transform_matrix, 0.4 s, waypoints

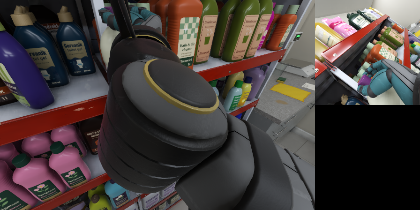R 235 355 1562, 31 92 22, 95 -32 -3, 24, tips 14 19 104, 20 56 105, 5 56 105. Base. Head 23 36. Camera 19 193 1573, 74 31 -59, 39 -92 0
matrix: -0.036 0.948 0.315 0.235 -0.215 -0.315 0.924 0.355 0.976 -0.034 0.216 1.562; gripper: 0.024; thumb: 0.014 0.019 0.104; index: 0.020 0.056 0.105; middle: 0.005 0.056 0.105
base: 0.000 0.000 0.000
head: 0.397 0.636

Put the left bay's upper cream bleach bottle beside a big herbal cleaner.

matrix: -0.039 0.930 0.365 0.327 -0.209 -0.365 0.907 0.283 0.977 -0.041 0.209 1.461; gripper: 0.010; thumb: 0.016 0.038 0.099; index: 0.019 0.048 0.103; middle: 0.005 0.049 0.102
